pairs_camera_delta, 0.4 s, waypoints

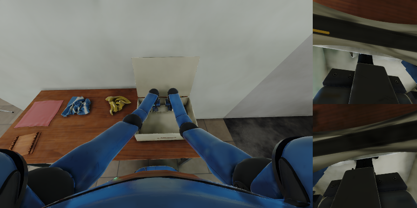R 122 43 959, 0 56 83, 100 -3 2, 7. L -18 48 957, 0 57 82, 100 -3 2, 3. Base. Camera 833, 0 -60 -80

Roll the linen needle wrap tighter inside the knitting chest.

R: position x=-1 y=+3 z=+3 rotation rx=-0.4 ry=-0.1 rz=+0.0 grip=+1 | L: position x=+0 y=+2 z=+3 rotation rx=-0.3 ry=+0.1 rz=+0.0 grip=-1 | base forward=+0 left=+0 turn_left=+0.0
